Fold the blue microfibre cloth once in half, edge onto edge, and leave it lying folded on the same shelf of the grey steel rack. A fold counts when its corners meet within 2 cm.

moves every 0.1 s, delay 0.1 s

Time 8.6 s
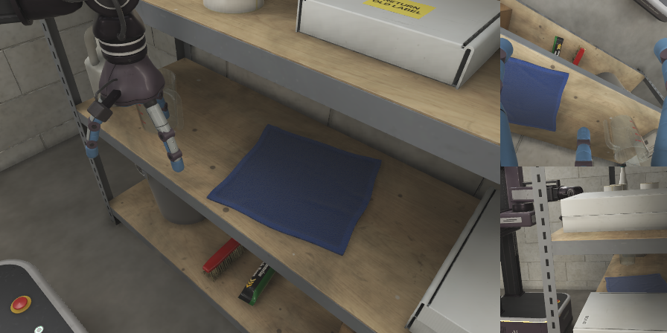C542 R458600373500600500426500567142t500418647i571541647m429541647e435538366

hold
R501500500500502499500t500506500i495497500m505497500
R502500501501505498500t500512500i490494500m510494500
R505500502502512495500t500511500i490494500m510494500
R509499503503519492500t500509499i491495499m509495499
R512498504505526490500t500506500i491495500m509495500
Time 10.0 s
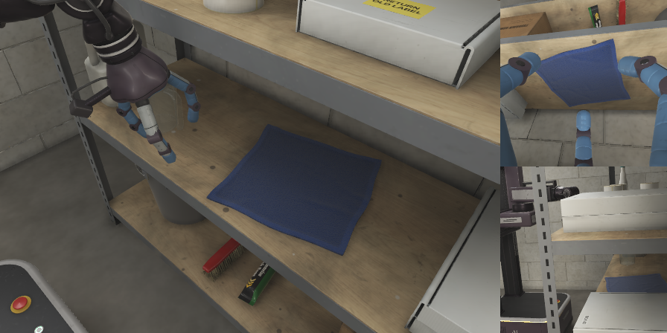C542 R469596377530595510491493599078t500447647i538522647m462522647e426538363

R506495502508515495500t500510500i489494500m511494500
R504497501505509497500t500512500i491495500m509495500
Rt500512500i495497500m505497500
Rt500512500i497498500m503498500
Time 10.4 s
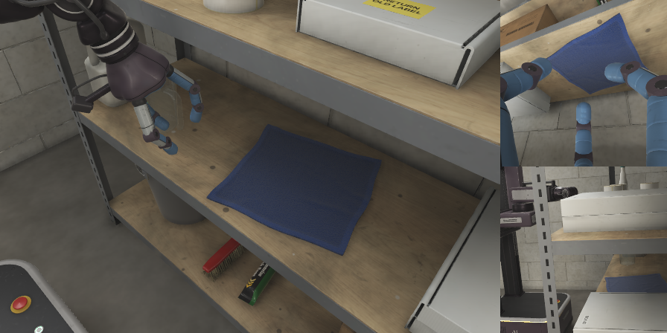C542 R471595378537592512508484598049t500461647i526515647m474515647e424538363

Rt500501499i497498499m503498499
Rt500509497i486492494m514492494
Rt500503500i499500500m501500500
hold
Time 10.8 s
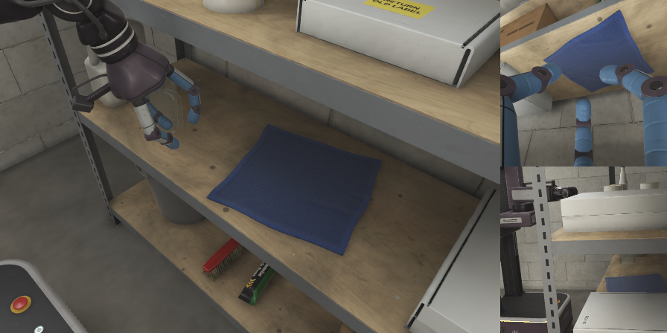C542 R471595378538592512508484598031t500470645i518510644m482510644e424538363

Rt500502502
R500502500
R500507500t500502500e500507501
R500513500i501500500m499500500e500513501
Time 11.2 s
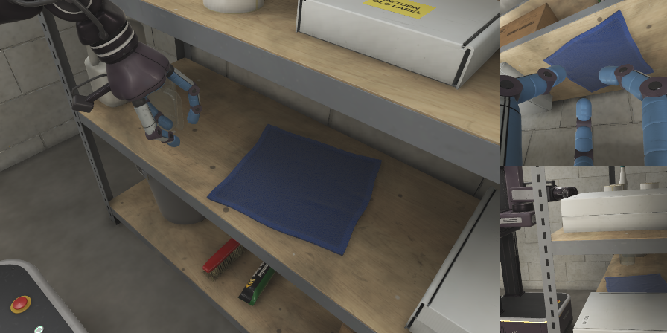C542 R471595378538592512508484598039t500472647i523514647m477514647e424539363

R500520500e500519501
R500525500e501524501
R500531500e502528501
R500536500e504529502
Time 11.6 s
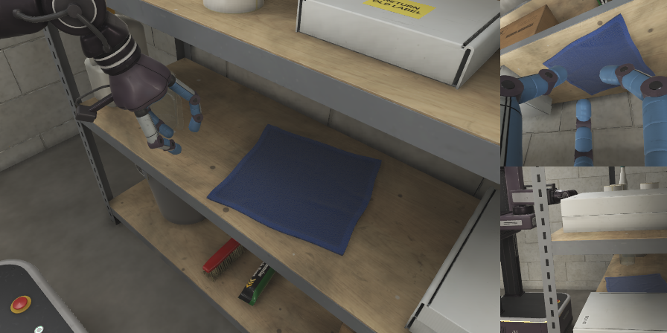C542 R471601378537592512508484598039t500472647i524514647m476514647e424546363

R500536500e504530501
R500536500e503530501
R500535500e501530501
R500536500e501530501
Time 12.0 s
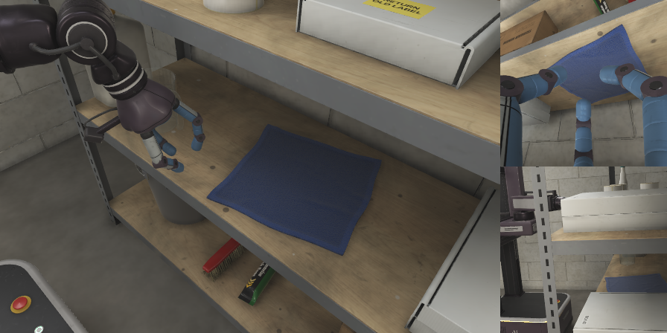C542 R471613378536593512508485599039t500472647i524514647m476514647e425556363

R500535500e501530501
R500535500e501530501
R500535500e500530500
R500535500e501530500
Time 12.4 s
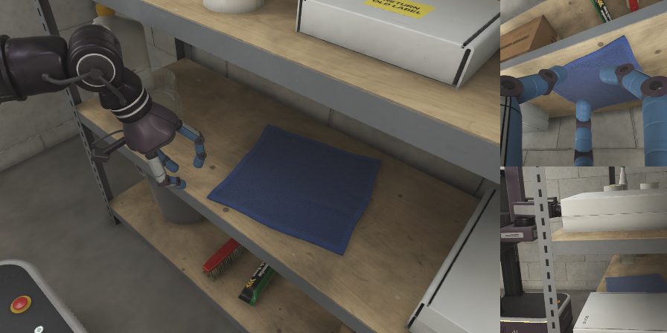C542 R471622378536593511508485599039t500472647i524514647m476514647e425566363

R500535500e500530500
R500536500e501530501
R500535500e501530501
R500536500e501530501
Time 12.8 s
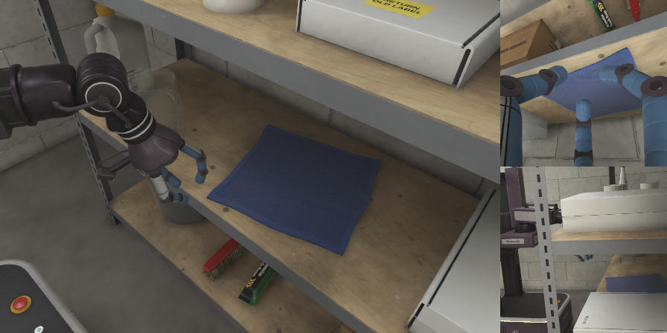C542 R471632378536593512508485599039t500472647i524514647m476514647e425576363

R500534500e500530500
R500535500e501530501
R500534500e500530500
R500535500e501530501
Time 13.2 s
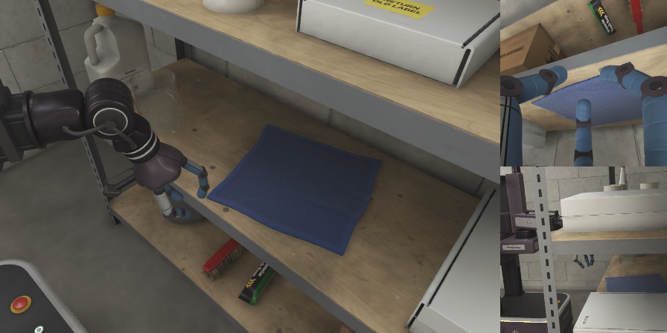C542 R471642378536593512508485599039t500472647i524514647m476514647e425586363

R500535500e501530501
R500533500e500530500
R500530500e498530500
R500524500e497525499
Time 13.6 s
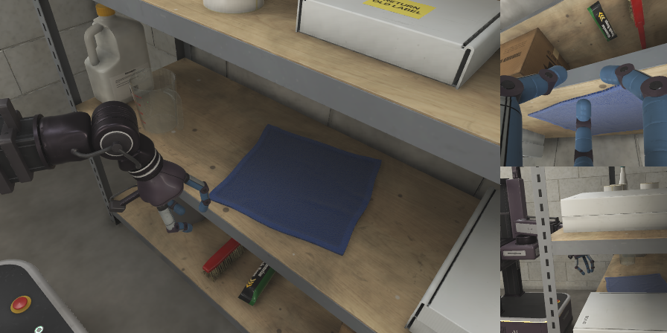C542 R471653378536592512508484598039t500472647i524514647m476514647e425596363

R500517500e498517500
R500508500
hold
hold
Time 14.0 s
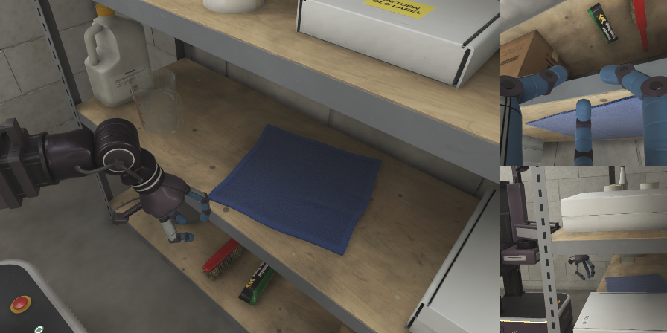C542 R471657378537592512508484598039t500472647i524514647m476514647e424601363

hold
R505499500501503500500
R511499499503507500500
R523497498506515499500
R533496496509521498500
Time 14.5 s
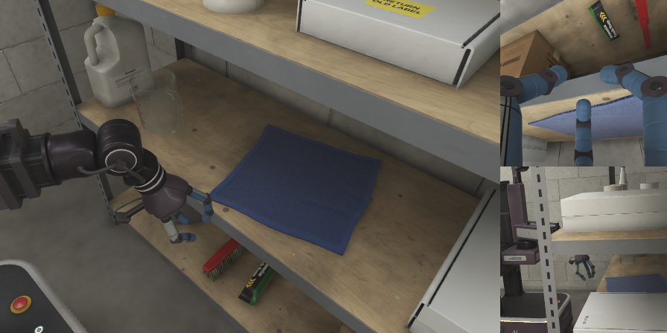C542 R474657377539591512514481597039t500472647i524514647m476514647e426600363

R541495496511526498500
R545496495513528498500
R547496495514529499500
R548496495514529499500
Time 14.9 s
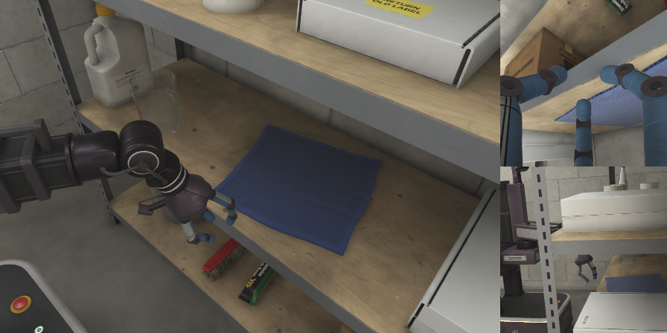C542 R488655376544589512541468585039t500472647i524514647m476514647e437600362

R548496496514528500500
R548497495514528501500
R548498495514529502500
R548499495514529502500
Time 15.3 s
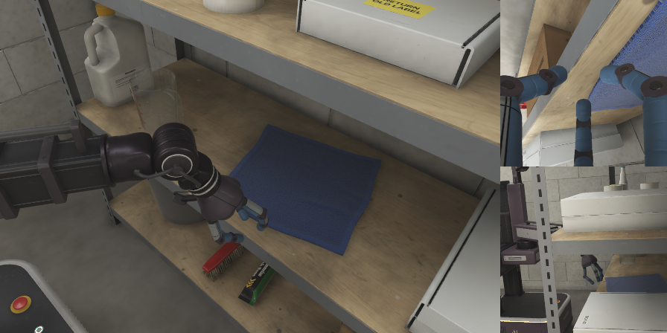C542 R504654374547588511566457562039t500472647i524514647m476514647e451600362

R549500496514529503500
R549500495514528503500
R549501496514528503500
R548501496514529504500
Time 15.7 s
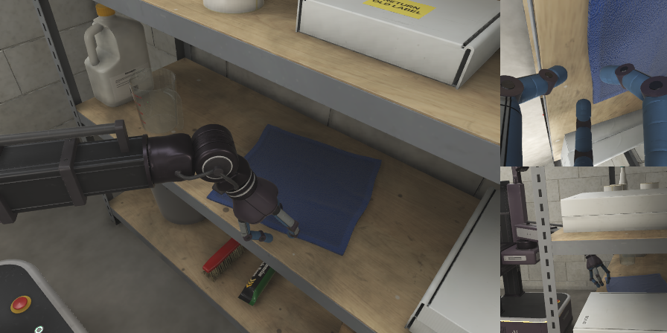C542 R522654373547588510584452526039t500472647i524514647m476514647e467600362

R548501496513529504500
R548502495513528505500
R545502495512526505500
R540503496511523505500
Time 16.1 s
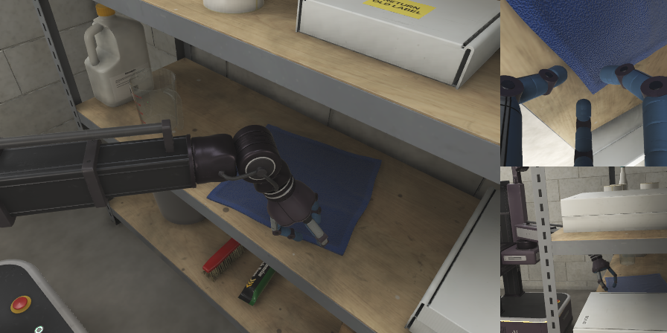C542 R536655371545589508589455495039t500472647i524514647m476514647e483600362

R530502498508518503500
R521501499505513502500
R511501499503507501500
hold
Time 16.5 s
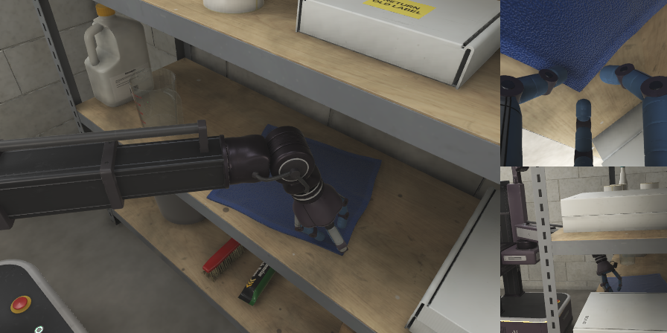C542 R544656371543590507588459476039t500472647i524514647m476514647e492600362

hold
R500500500
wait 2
R500499500
R500497500
R500495500
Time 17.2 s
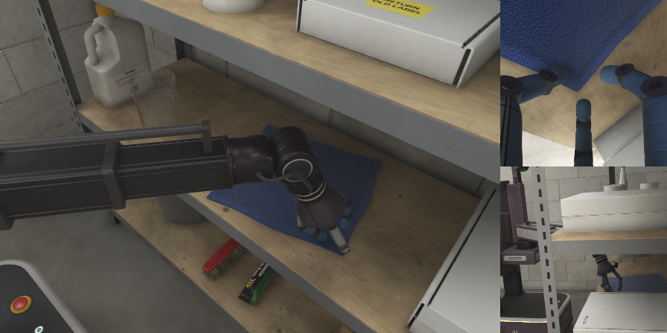C542 R544656371543590508588460476039t500472647i524514647m476514647e493600362

hold
hold
hold
R500501500500500501500
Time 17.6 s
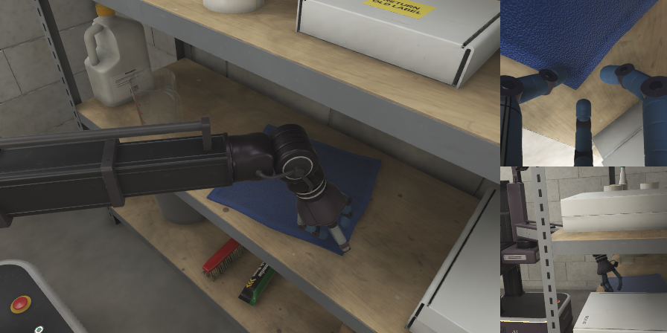C542 R544654371543590508588460476039t500472647i524514647m476514647e493599362

R501504500499500504500
R502507500498500508500
R504511500497500514500
R505513500497500519500
R505513500496500522500
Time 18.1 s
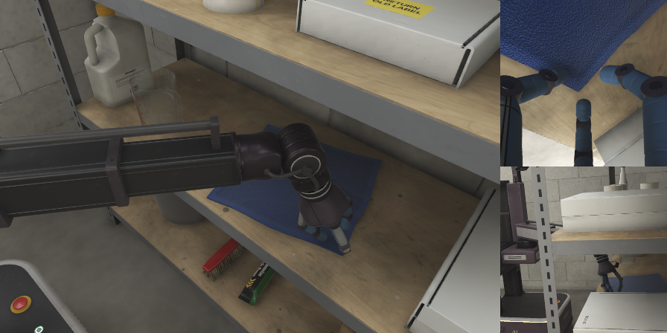C542 R545657371534594506592468476039t500472647i524514647m476514647e501599363

R505510500496499522500
R505507500496499521500
R505505499497499518500t500498501
R504503499498500513500
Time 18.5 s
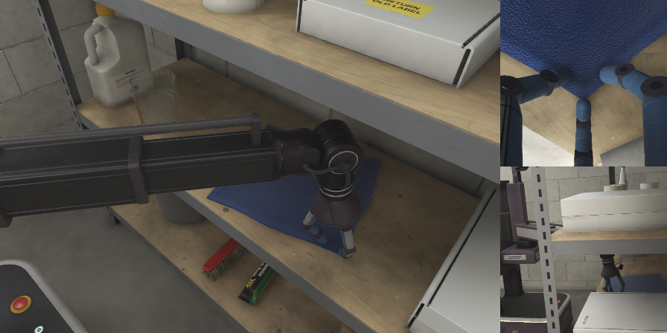C542 R545660371510599502597490478038t500475645i524514647m476514647e516599366

R503502499498500508500t500500501i497499500m502499500
R501501501499500504500t500503501i496498500m504498500
R500501502
R499501503t500504500i496498500
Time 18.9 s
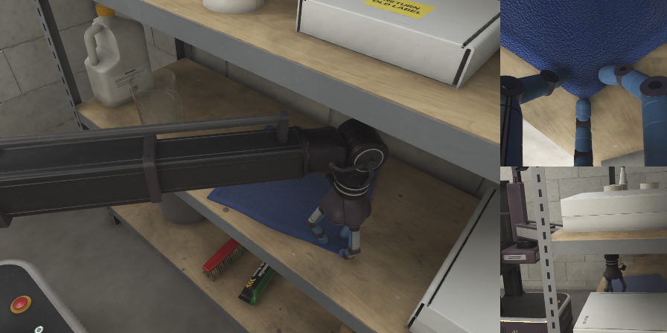C542 R546660371500600500598500478034t500475646i522512646m478512646e521599367

R499501504t500504500m503498500
R499501504t500504501i497498501m503498501
R499501505t500504501
R499501505500500500500t500504501i498498501m503499501
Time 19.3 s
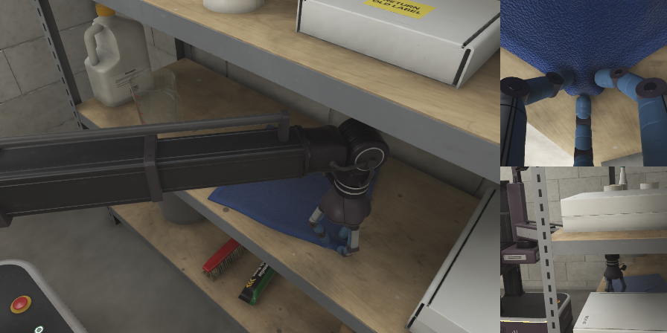C542 R545660371500600500598500478024t500481646i517511646m482510646e521599367

R499501505t500504500i497497500m504498500
R499501505t500504500
R499501505t500504501i498497501m503498501
Rt500504501i498498501m503498501
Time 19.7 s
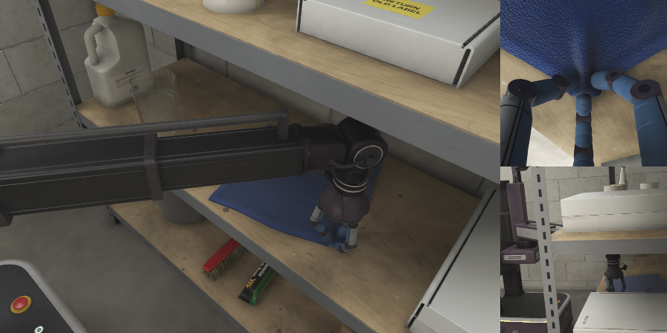C542 R545660373500600500598500478014t500487646i513509646m486508646e521599369

R500501503t500504501i498498501m503498501
R500501502502500498500t500505500i497497500m504498500
R499501501505500496500t500499500m504497500
R497500499511498492500t500499500i497496500m500499500
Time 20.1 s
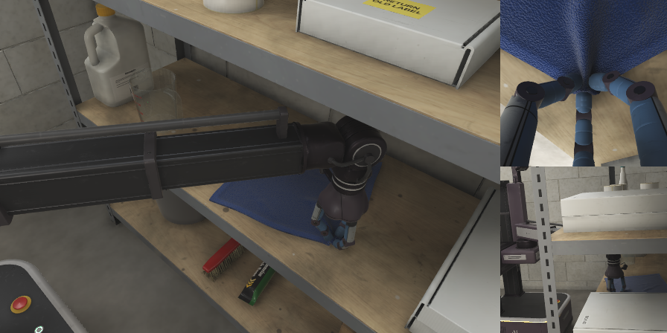C542 R545660373500600501598500478008t500490647i511509647m489507647e520599368

R495498499516496489500t500504498i498496498m503497498
R491493500520494486500t500508497i494494496m507496496
R488488501522492483500t500511495i490492493m511493494
R485483502522489481500
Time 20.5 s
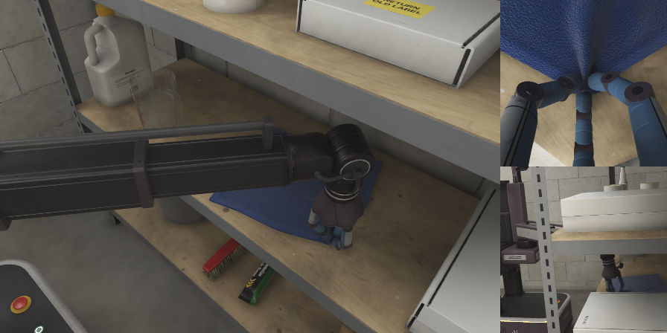C542 R543659374511598518598492482007t500491647i510508647m490507646e510599358

R483478503520486479500
R481476506517483478500
R479475509514481477500
R476476512510479476500
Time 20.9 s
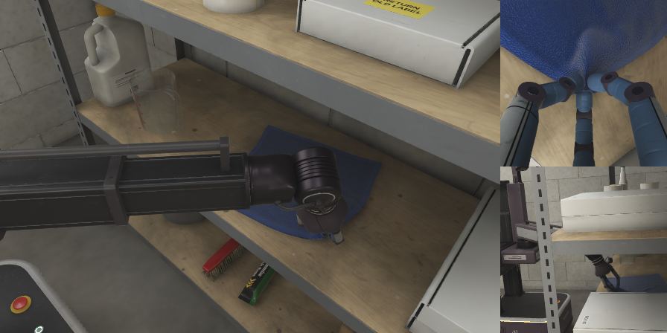C542 R538652376528587542596472494006t500491646i510508646m490506646e494599347

R474477514507478476500
R471479515503477475500
R469481517500477475500
R467483518498477475500
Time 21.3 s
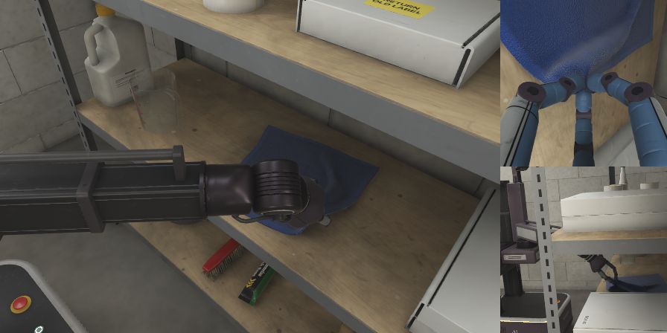C542 R530645381537574556584448513006t500491646i509508646m490506646e480599345

R465485519496478476500
R463488519494478476500
R462490520492478477500
R462495521489478478500
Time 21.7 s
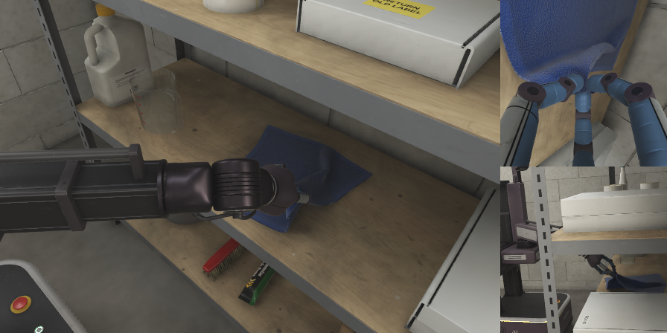C542 R519640387542566562561429535006t500491646i509508646m489505646e466599347

R463500520487478480500
R464507520483478482500
R465512519480478485500
R466517519478478488500
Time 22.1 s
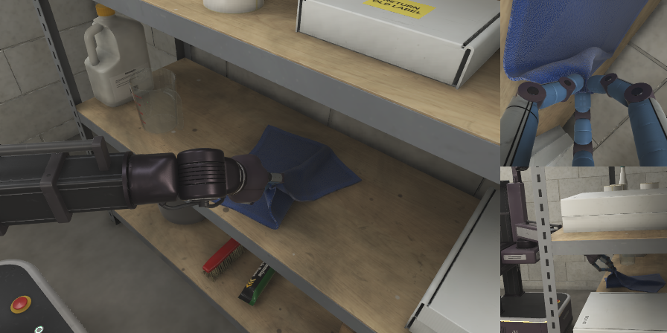C542 R506640394541566562532425558006t500491647i508508646m489505646e455599353

R467520519477479491500
R468524519477482497500
R469526518477486502500i493492495
R474526516478491507500
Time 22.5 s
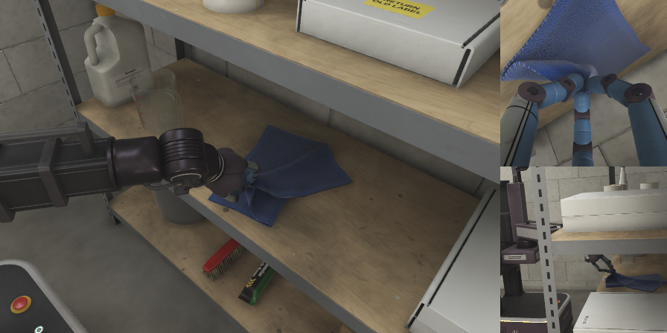C542 R495647399534578553510441580006t500491647i507508645m488504646e449599363

R480522513481495509500
R487516509486498508500
R492511505491500506500
hold
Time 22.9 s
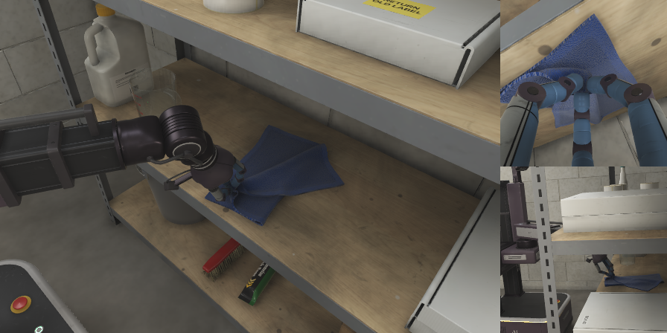C542 R489654403525589537509460591006t500491647i507508645m488504646e450599373

R498503501
hold
hold
hold
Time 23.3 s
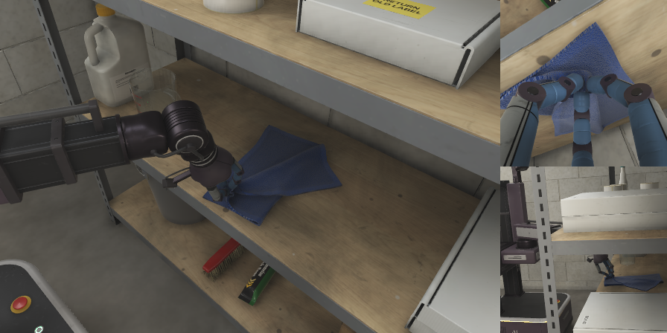C542 R488655403523591535510462592006t500490647i507508645m488504646e450599374

hold
Rt500505497i497494497m508498496
Rt500497499i504498500m501502499
Rt500491499i508501501m496505500
Rt500491500i509502502m495506501
Rt500492500i508503501m494505501
Rt500497501i503501501m497502501
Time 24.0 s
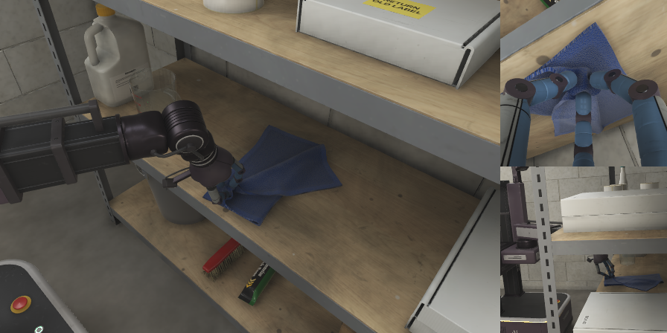C542 R488655403523591535510462592022t500480646i517510647m484510646e450599374

Ri501500500
R499500500t500501500
R497500499
R492500498
R484500496
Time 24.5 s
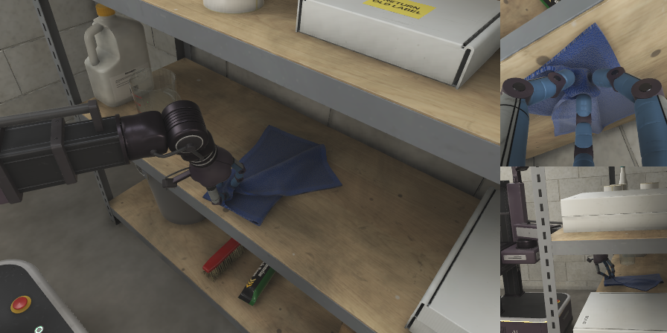C542 R487655403523591535510462592023t500481647i517509647m483510647e449599374

R476499494
R469497490502500498500
R467493487505500495500
R473486485508501487500
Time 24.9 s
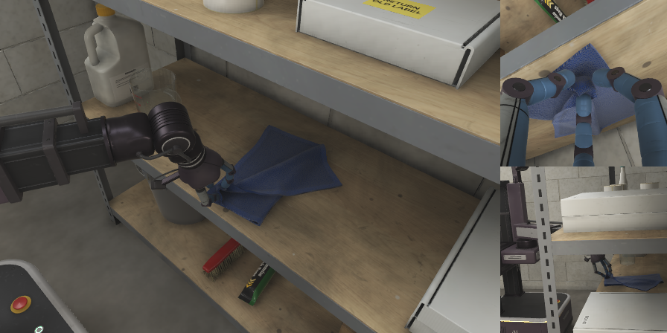C542 R480655401524590536510461592022t500481647i517509647m483510647e439599370

R484478487511504480500t500497500i502501500m498501500
R507474493511510478500t500491500i507504500m493504500
R529474500511517480500
R550480507509522487500
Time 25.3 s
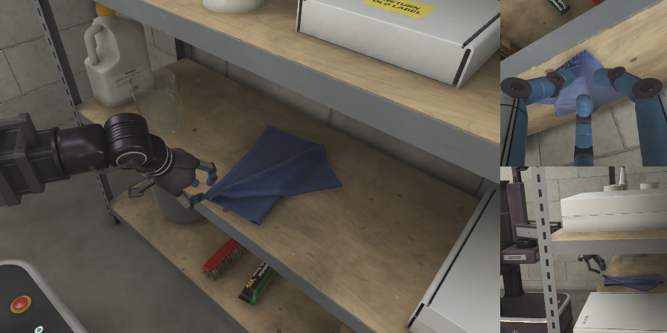C542 R476648398543579543506450586031t500476647i520511647m480512647e426599364

R562487512507525493500i503502500
R569495515505524499500
R572499518504523502500
R573503518504522505500
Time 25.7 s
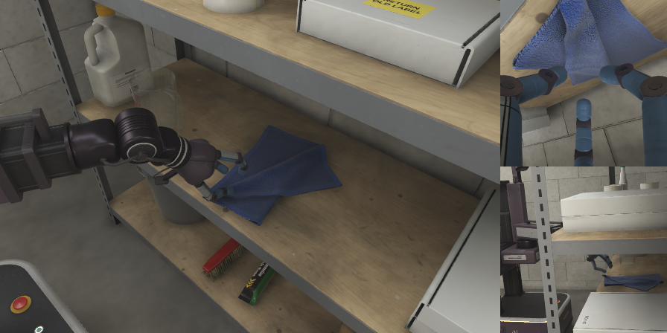C542 R497644401560572535524442578039t500472647i524514647m476514647e439599372

R573505519504521506500
R572507519506519509500
R571509520507518511500
R568512519507517514500
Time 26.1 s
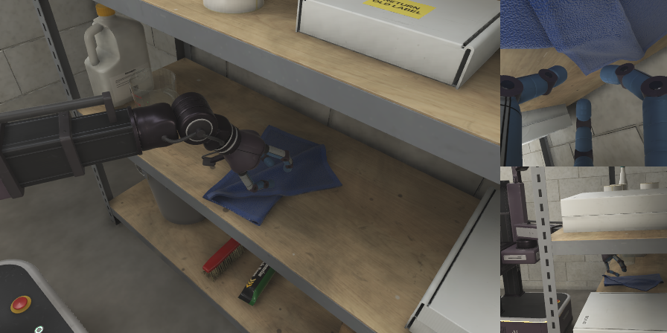C542 R520646407561575525545441567040t500472647i524514647m476514647e463599384

R565515519505516516500
R557516517503514517500
R548516515502512516500
R535513511501509513500
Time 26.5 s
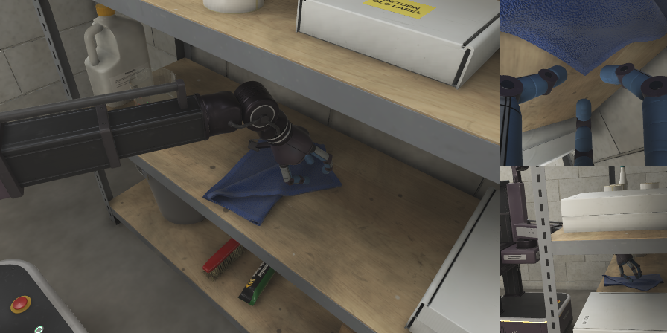C542 R541651413551584519566447554040t500472647i524514647m476514647e489599393

R523509508500506509500
R512505504
R505502502
hold
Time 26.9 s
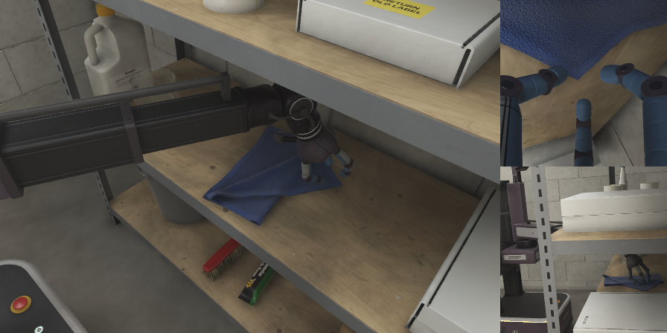C542 R548654415543589516575454549040t500472647i524514647m476514647e498599397

hold
R501503501499500504500
R502507501497500509500
R504512502495501515500
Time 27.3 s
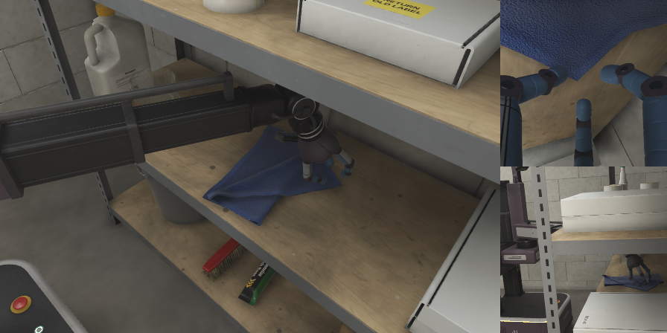C542 R549655416541590515576457549040t500472647i524514647m476514647e500599397

R505515502493501519500
R506515502492501522500
R506512502492500523500
R505508502492500521500
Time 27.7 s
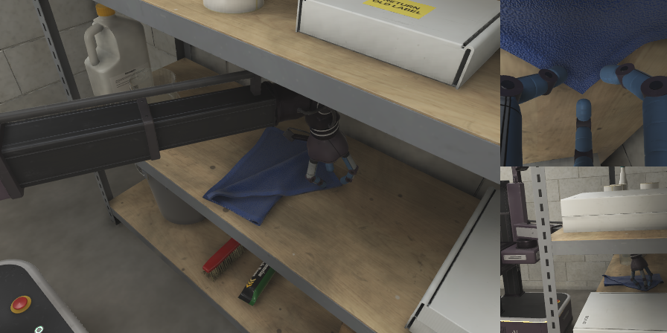C542 R549659416519598507584480551038t500474646i524514647m476514647e514599403

R505505502493500518500t500498501
R504503502495500513500t500497502
R503502502497500509500t500499502i497499500m503498500
R501501502t500503501i496498500m505497500
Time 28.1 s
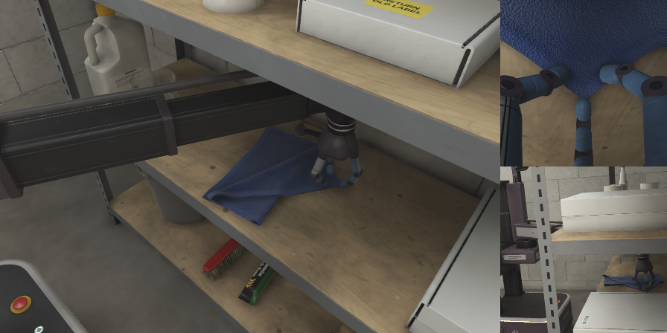C542 R550660416501600501586498552038t500474646i524513646m476514647e526599407

R499501502t500504500i496498500
R497501502t500505500i496498500m505497500
R496501502t500504500i497498500m505497500
R496501502t500504501i497498501
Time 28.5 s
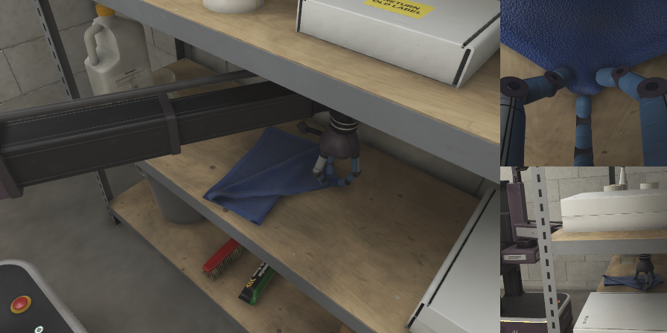C542 R550660417500600500586500552026t500479646i519511646m482510647e527599408

R496501503t500504501i498498501m504497500
R496501503t500504501i498498501m504498500
R496501503t500504500i497497500m504498500
R497501502t500504500i497497501m504498500
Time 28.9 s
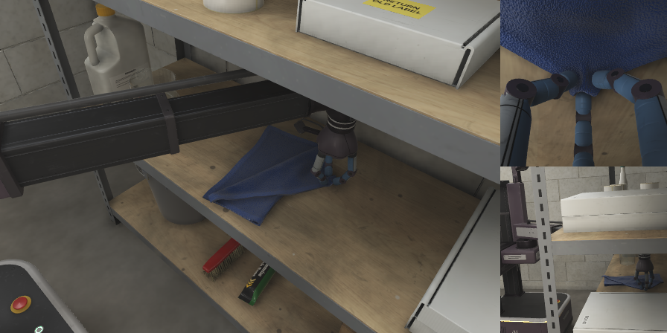C542 R548660417500600500586500552014t500486646i514509646m488507647e525599408

R497501502t500504500m504498500
Rt500504501i498498501m504497500
R498501501t500504501i497497501m505497500
R498501501501501497500t500504500i497497500
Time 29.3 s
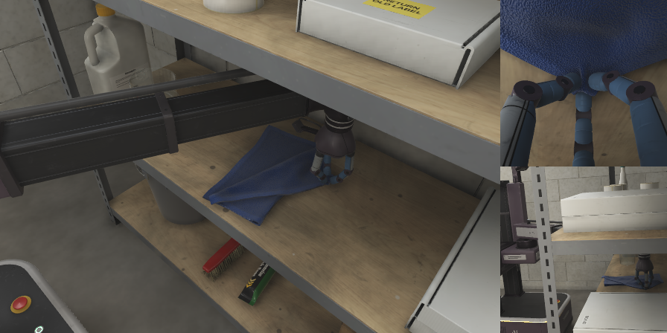C542 R548660418500600500586500552009t500489647i511508647m489507648e525599409

R498501501502501494500t500499500i496496500m501499499
R496501500505502488500t500504498i497496498m506496497
R494498500507503483500t500507497i493494496m510494495
R491494501510505478500t500510496i489492493m514492492
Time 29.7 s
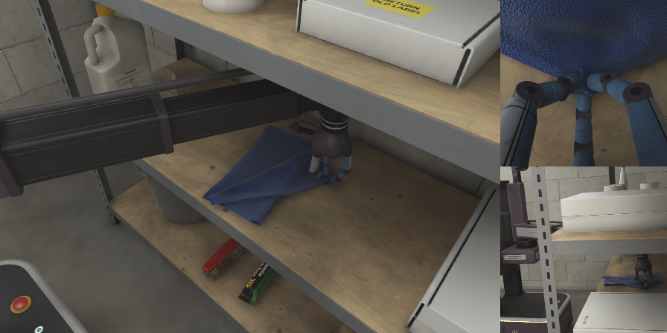C542 R547660418510599504586490550007t500491646i510508647m490507648e518599406

R489489503512508476500t500510496m514491492
R487484505514512476500
R485480507516515478500
R482479510519519481500
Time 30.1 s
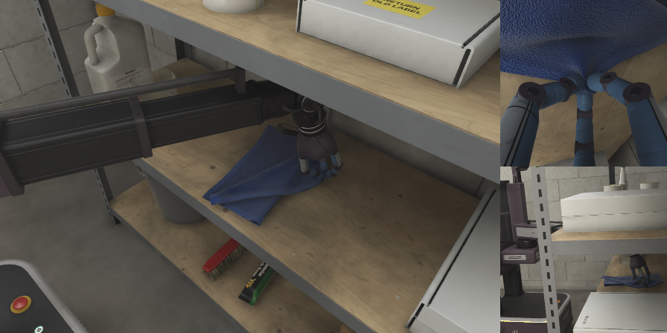C542 R544656420536592515585461536005t500492647i510507647m490507648e499599401

R480479512521522485500
R479481514523525490500
R478483516524526494500
R478485517524526498500
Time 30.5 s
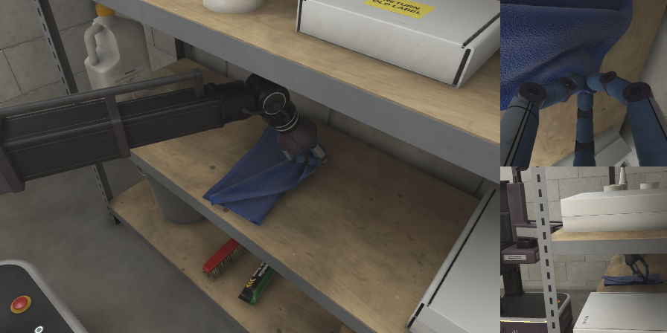C542 R537649425554580525583445497005t500492647i510507647m491508648e482599399

R478487518525526500500
R478489519525525503500
R478491520526525505500
R476494523525524507500
